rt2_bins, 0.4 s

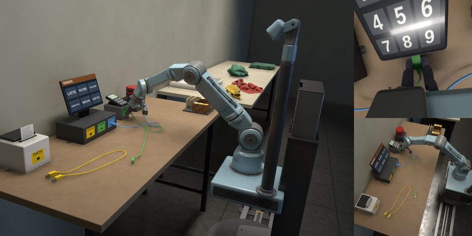R 758 -33 46, 54 0 -84, -1 -100 -1, 16. Base. Camera -114 1459 583, 34 -89 -31, -93 -37 6

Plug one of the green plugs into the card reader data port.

0 132 128 128 128 128 128 224 128 128 128
